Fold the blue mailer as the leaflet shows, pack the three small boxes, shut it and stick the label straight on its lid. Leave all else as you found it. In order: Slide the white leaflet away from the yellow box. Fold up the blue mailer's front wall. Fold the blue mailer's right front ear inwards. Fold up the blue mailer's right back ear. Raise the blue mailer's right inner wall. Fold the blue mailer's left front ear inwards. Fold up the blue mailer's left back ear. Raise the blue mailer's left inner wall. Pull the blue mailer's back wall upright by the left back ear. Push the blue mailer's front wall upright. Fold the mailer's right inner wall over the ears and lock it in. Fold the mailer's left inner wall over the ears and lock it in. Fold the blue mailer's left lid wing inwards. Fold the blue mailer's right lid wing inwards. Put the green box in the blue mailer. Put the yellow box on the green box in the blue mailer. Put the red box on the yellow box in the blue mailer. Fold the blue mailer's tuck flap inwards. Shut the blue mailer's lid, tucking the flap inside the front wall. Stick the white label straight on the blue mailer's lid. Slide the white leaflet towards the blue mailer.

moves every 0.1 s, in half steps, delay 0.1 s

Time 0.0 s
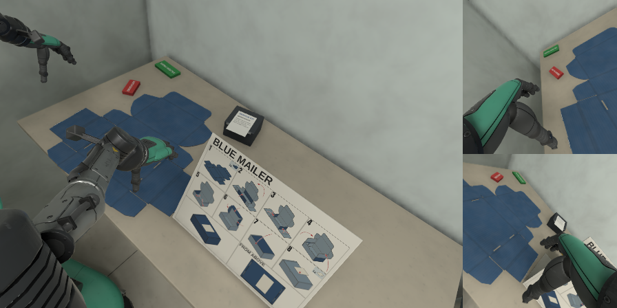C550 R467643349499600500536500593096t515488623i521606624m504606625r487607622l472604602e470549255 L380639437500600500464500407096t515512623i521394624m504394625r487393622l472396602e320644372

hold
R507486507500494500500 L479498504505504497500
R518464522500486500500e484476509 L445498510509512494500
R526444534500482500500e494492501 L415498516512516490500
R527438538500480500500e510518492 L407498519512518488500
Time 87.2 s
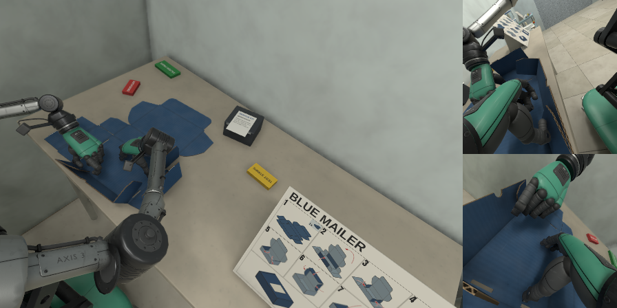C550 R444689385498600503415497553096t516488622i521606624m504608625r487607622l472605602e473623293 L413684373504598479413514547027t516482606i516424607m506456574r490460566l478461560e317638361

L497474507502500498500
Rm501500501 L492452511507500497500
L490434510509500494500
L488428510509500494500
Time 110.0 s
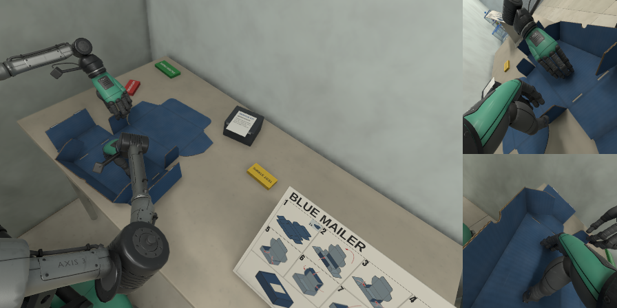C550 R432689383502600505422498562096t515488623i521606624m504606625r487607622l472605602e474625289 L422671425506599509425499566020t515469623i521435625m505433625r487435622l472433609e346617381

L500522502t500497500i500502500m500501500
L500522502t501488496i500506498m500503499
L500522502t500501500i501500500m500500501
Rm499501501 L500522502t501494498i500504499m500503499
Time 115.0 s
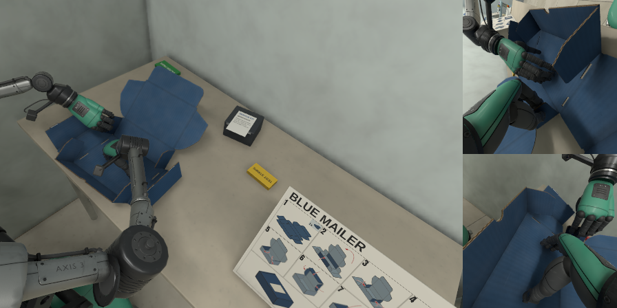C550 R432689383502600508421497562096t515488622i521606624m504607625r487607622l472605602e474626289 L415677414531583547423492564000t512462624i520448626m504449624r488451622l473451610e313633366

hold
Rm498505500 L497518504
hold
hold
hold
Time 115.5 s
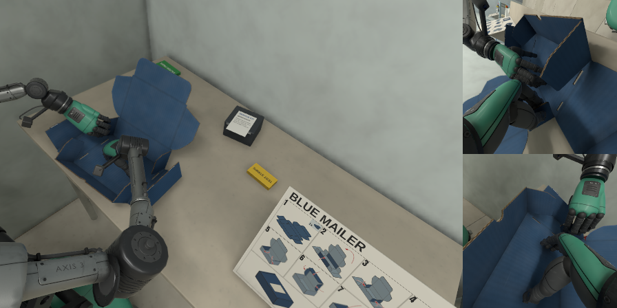C550 R431689383502600507421497562096t515488622i521606624m504607625r487607622l472605602e474626289 L413678411532582548423492563000t513461624i521448626m504449624r488452622l473451610e310634364

hold
Lt507484494r500502499
hold
Rt502504501 Lt507483494
R502526498m498504501 Lt508474488i499516493m500505498r500503499
R502510498 Lt509469485i499519491m501506497r501504498
R500492498 Lt509469484i498520491m501507497
R498474498495500495500m499503501
R494452487502500492500t499498500m501499500 Lt508470485
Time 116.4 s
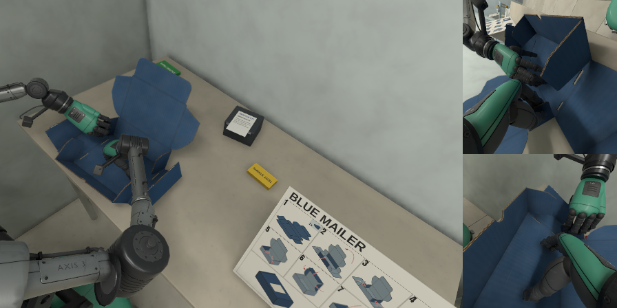C550 R432688383503600506421499562096t516491623i521606624m502610626r487607622l472605602e474625289 L413678412532582548423492564000t514460623i520448626m505449624r488452622l473451610e310634364

R490436469508500491500t499497500m502496499
R485434452514500489500t499497500 L497518504497500504500
R480438445516500489500
R472456435514500489500m500499500e527484446
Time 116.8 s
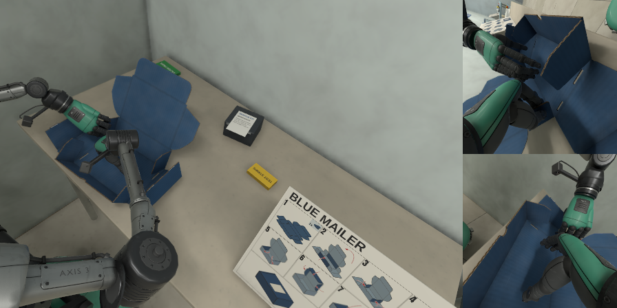C550 R429675376510599513421500562096t515488623i521606624m504607625r487607622l472605602e481621280 L413678412532582548423492564000t515460623i521448626m505449624r488452622l473451610e310634364

R463472430512500488500
R452490421512500488500
R447502418512500490500
R447512418512500490500
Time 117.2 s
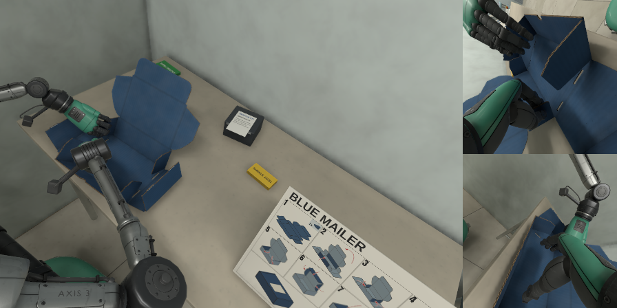C550 R423670363517596521422500562096t515488623i521606624m504606625r487607622l472605602e484620271 L413678412532582548423492564000t515460623i521448626m505449624r488452622l473451610e310633364

R448518421510500490500
R461534439508500491500
R476556465
R494556497502498498500
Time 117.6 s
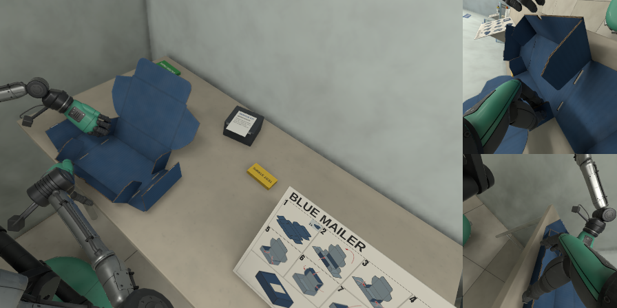C550 R413673348523593529422500562096t515488623i521606624m504606625r487607622l472605602e481625261 L413678412532582548423492564000t515460623i521448626m505449624r488452621l473451610e310633364

R507538518
R515514529
R516500534
R515490536
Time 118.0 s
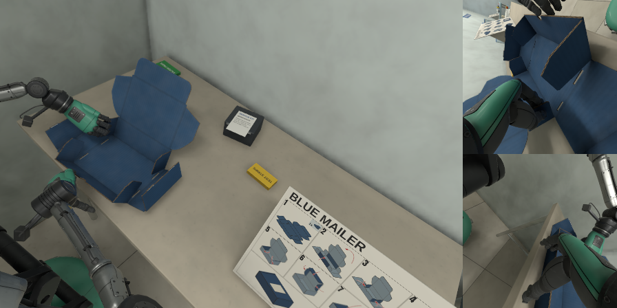C550 R413681349523593530421500562096t515488623i521606624m504606625r487607622l472605602e479627260 L413678412532582548423492564000t515460623i521448626m505449624r488452621l473451610e310634364

R515488538
R515488538 Lt509470485i498521490r500503498
R513490537
R511492529
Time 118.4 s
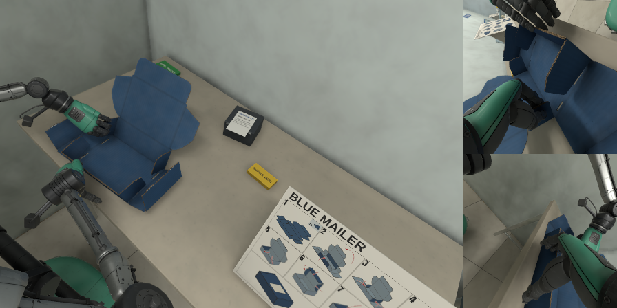C550 R417679357523593530421500561096t515488623i521606624m504606625r488606622l472605602e480626266 L413678412532582548423492564000t515460623i521448626m505449624r487452621l473451610e310634364

L497516504
hold
Rr498502499 Lr501502500
Rr497503499
L498518502500500502500
R501500504 L494522499504500501500
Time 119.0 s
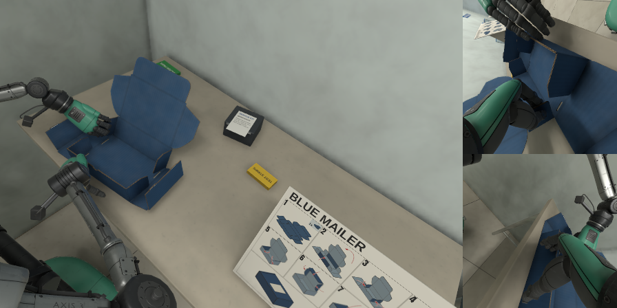C550 R418678359523593530421500561096t515488623i521606624m504606625r489605622l472605602e480625267 L413678412532582548423492564000t515460623i520448626m505449624r488452622l473451610e310634364

R503500507r497503500 L493526495508500500500
R504500509r497504500 L491530492513500498500
Rr497504499 L491532492513500498500
R502502509r497503499 L491532492513500498500
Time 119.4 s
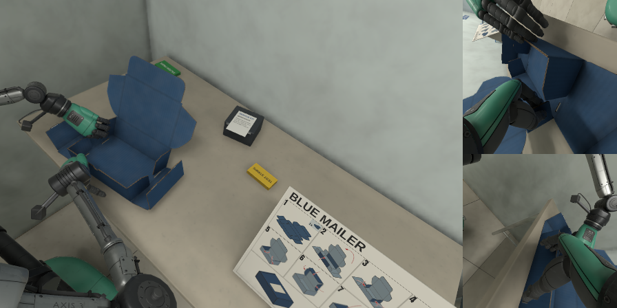C550 R418678359523593530421500561096t515488623i521606624m504606625r488606622l472605602e480625267 L413680411533578553423490563000t515460623i520447626m505450624r488452622l473451610e308634362

R503502507 L491530492513500498500
R503500507 L491530492513500498500
Rr496503499 L493528493512500500500
R503500505 L493528493510500500500
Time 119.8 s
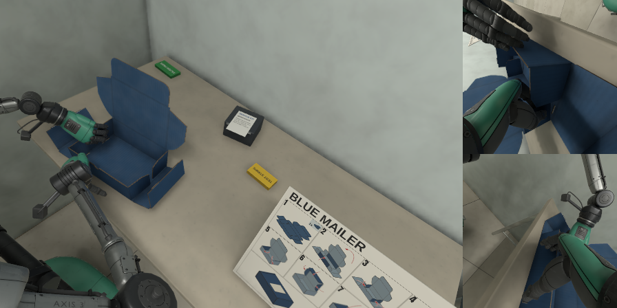C550 R418678360523593530421500561096t515488623i521606624m504606625r488607622l472605602e480625268 L412683409536570562423485562000t516460624i520447626m505450624r488453621l473451610e303635357

L493528493511500498500
R501500504500502500500 L494528491513500498500i499522489m500505498
R501500504 L494526491510500500500
L493524493504500501500t507470485r500503498
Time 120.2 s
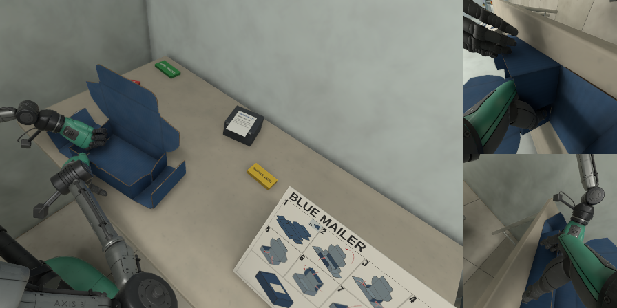C550 R418678360523593530421500561096t515488623i521606624m504606625r487606622l472605602e480625268 L411685408537563568422482560000t516460624i520447626m504450624r488453621l473451610e302636355

hold
Lt503469484i499520491m500506497
hold
hold
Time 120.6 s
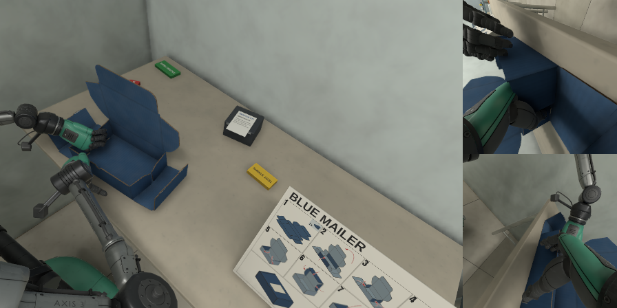C550 R418678360523593530421500561096t515488623i521606624m504606625r487607622l472605602e480625268 L411685408538561570422481559000t515460623i520447626m504451624r487454620l473451610e301637354

Rr498503499
Lt505472486i500519491m501505497r501502499
Lt504479491i501515493m501503498r501501500
L493522495499500504500t502484494i500512495m501502499
L493520493502500502500t501486495i498510496m501500500r500499500
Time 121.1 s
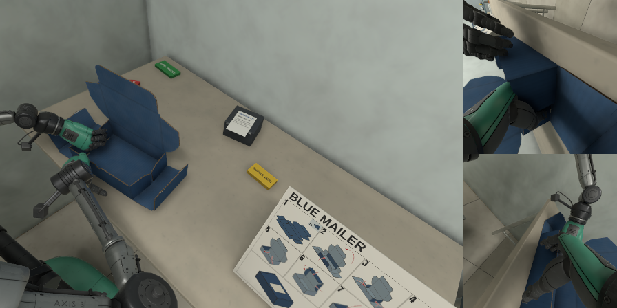C550 R418678360523593530421500561096t515488623i521606624m504606625r487607622l472605602e480625268 L411685408538561570422481559000t515461624i522447626m504451623r488454621l473451610e301637354

L495518493506502501500t501488496i499509497
L495516493508502500500t502490497i499508497
L493516493510500500500t501491497i499507497r500499501
L493514493511500498500t501492498m500500501
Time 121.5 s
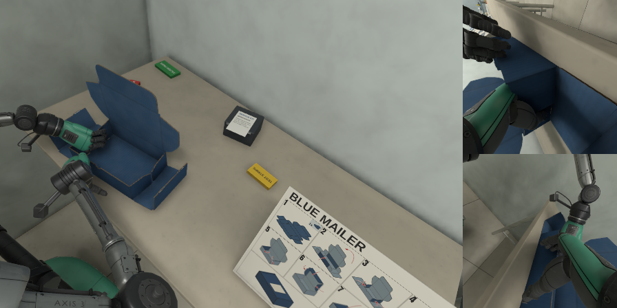C550 R418678360523593530421500561096t515488623i521606624m504606625r488607621l472605602e480625268 L411685408537558572422478558000t515462624i521447626m505450624r488453621l473451610e301637352

L495514493513502498500i500506498
Rr497503499 L495514495t500493498m499499500
hold
Li500506498
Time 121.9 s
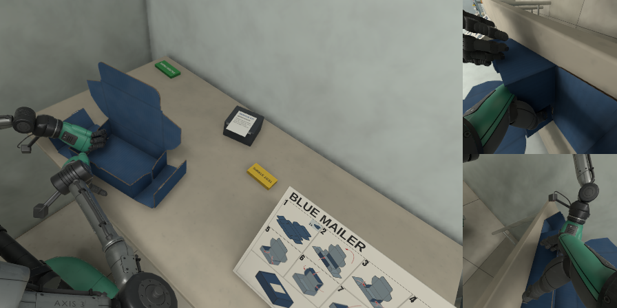C550 R418678360523593530421500561096t515488623i521606624m504606625r488607621l472605602e480625268 L411684408538555575422476557000t515463625i521447626m504449624r488452622l473451610e301637351

Li500505498
Lt500493498
Lt501486495i499508497m501502500r500501499
Rr497503500 Lt502475489i498514494m501505498r500502499
Lt504467483i498520491m501507496r500503498
Lt503468484
hold
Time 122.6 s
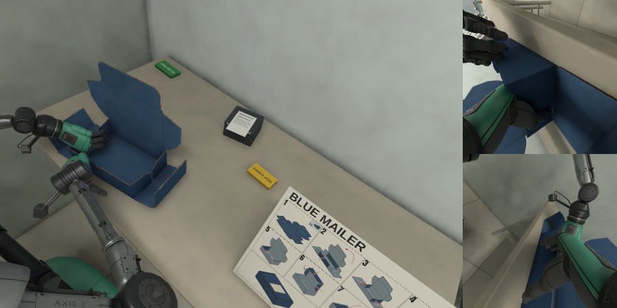C550 R418678360523593530421500561096t515488623i521606624m504606625r488607622l472605602e480625268 L411684408538555575422476557000t515461623i520447626m505451624r488455620l473451610e301638351

Li499521490
Rr496503499
hold
R500488498
R499476494
R502468490500500502500
